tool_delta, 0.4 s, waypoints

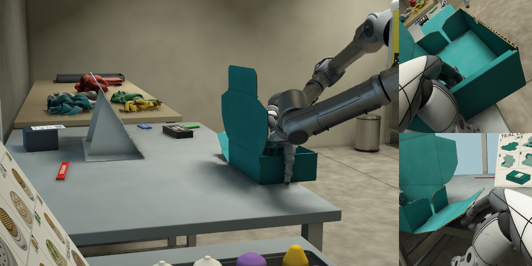R 232 363 1862, 7 69 -72, -91 -24 -32, 55, tips 13 15 134, 25 86 135, 7 87 135, -11 87 131. L 230 383 1449, 4 100 1, 27 0 -96, 61, tips 12 -12 134, 25 -89 135, 7 -89 135, -11 -90 131. Base. Camera 1182, 0 18 98, 100 0 0

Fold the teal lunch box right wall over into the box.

R588522497507503497501t500500500i500500500m500500500r500500500 L501501512497501500507t501499500i500500500m500486503r500500500 B500500500
